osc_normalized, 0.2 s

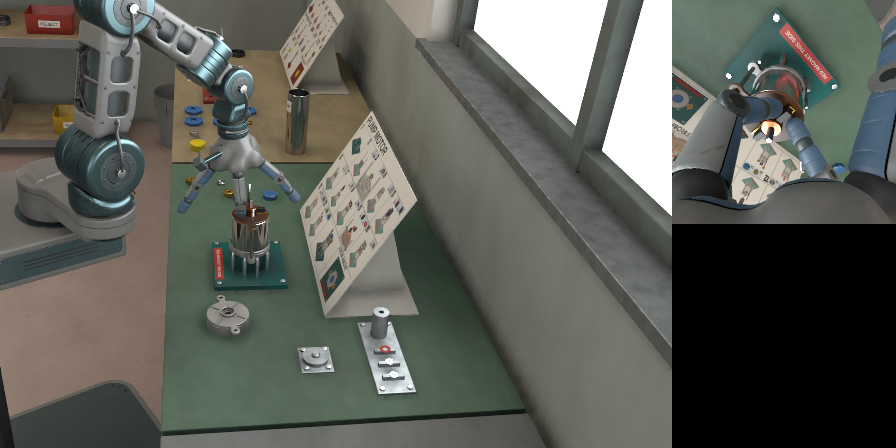R 379 -139 152, 9 -5 -100, 46 89 0, 13, tips 0 -16 157, 115 0 146, 0 16 158, -113 0 147. Base. Camera -338 -1310 919, 55 66 -50, 80 -60 8

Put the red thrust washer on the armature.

[0.000, 0.006, 0.031, 0.000, 0.000, 0.000, 0.84, 0.000, 0.000, 0.000, 0.016, 0.000, -0.008, 0.000, 0.000, 0.000, -0.023, 0.000, -0.016, 0.000, 0.000, 0.000]
